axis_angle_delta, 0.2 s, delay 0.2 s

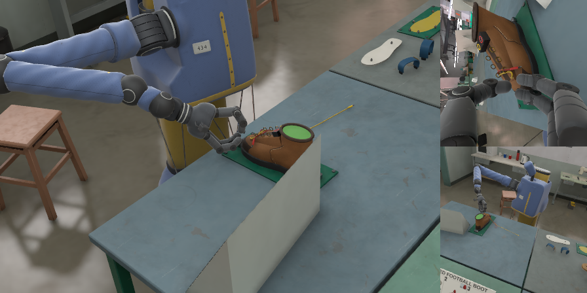R 673 -198 890, 37 77 -52, -7 -53 -84, 7, tips 0 -15 159, 15 14 160, -15 13 160. Base. Camera 1941 -882 1911, -73 35 -59, 49 87 -9

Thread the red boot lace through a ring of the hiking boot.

position: 3.6 0.1 -1.1; rotation: 0.17 0.98 0.05 32.1; gripper: 0.7; thumb: 0.0 -0.1 0.0; index: 0.0 0.0 0.0; middle: 0.0 -0.1 0.0
base: 0.0 0.0 -0.1
